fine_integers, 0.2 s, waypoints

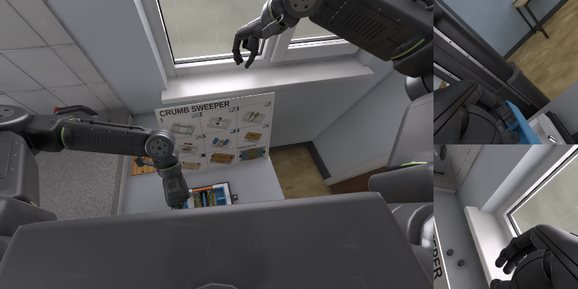R 522 -119 380, 0 0 -100, 76 64 0, 14, tips 13 26 104, 20 52 105, 5 53 105, -9 34 55, -18 33 50. L 200 108 145, -10 -5 -99, 98 15 -10, 1, tips 13 -31 104, 20 -46 105, 4 -44 106, -8 -35 47, -18 -35 43. Base. Head -5 62. Camera 119 -7 652, 47 -4 -88, -9 -100 0
52186,-11878,38019,-13239,-28465,8,1357,1289,2631,10409,1995,5227,10495,534,5269,10483,-850,3410,5540,-1814,3301,4998,19960,10780,14477,-20202,-23482,1604,150,1265,-3081,10440,2001,-4552,10514,424,-4429,10551,-804,-3531,4701,-1831,-3498,4292,0,0,0,-870,10800

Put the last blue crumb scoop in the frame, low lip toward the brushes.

52131,-11891,38041,-13238,-28470,-4,1369,1300,2695,10412,1994,5232,10494,463,5272,10483,-854,3410,5485,-1773,3305,4981,19385,9513,9927,-20653,-22791,1101,46,1346,-4227,10083,1879,-4039,10308,471,-3824,10232,-813,-3502,4725,-1807,-3499,4289,-1,-3,-1,-865,10792
